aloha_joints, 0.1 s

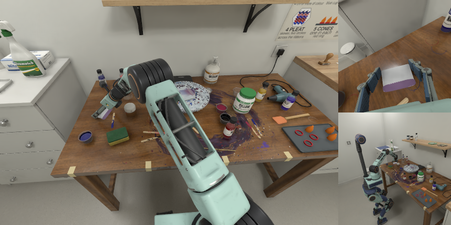R joints -28 58 -1 71 -113 -33 -97, 642 480 25, 24 68 -69, 95 -32 1, 90. Torso joints 256. Base. Head -4 45. Camera 1 129 615, 71 -5 -71, -7 -100 0
[-0.493, 1.014, -0.011, 1.233, -1.965, -0.568, -1.698, 0.65, 0.256, 0.000, 0.000, 0.000, -0.069, 0.784]

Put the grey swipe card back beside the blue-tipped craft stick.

[-0.492, 1.019, -0.009, 1.232, -1.963, -0.565, -1.702, 0.64, 0.256, 0.000, 0.000, 0.000, -0.069, 0.784]
